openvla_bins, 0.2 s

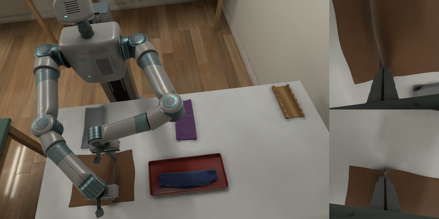R -251 419 980, 6 51 86, -99 10 1, 2. L -270 244 1085, 6 51 86, -99 10 0, 2. Base. Camera 1934, -6 -51 -86

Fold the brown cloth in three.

126 122 116 128 128 128 0 127 122 117 128 128 128 0 128 128 128
